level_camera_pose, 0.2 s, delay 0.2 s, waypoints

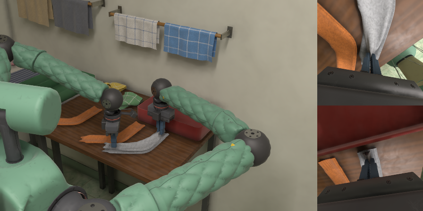R 23 871 1349, 0 100 0, 83 0 -56, 4. L -171 871 1247, 0 100 -1, 0 -1 -100, 4. Camera 903, 1 48 88, 100 -2 0
R506718587500600500583500444004 L457718562500600499500499400004

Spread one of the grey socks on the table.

R505720588500600500583500444005 L457720562500600500501500400004
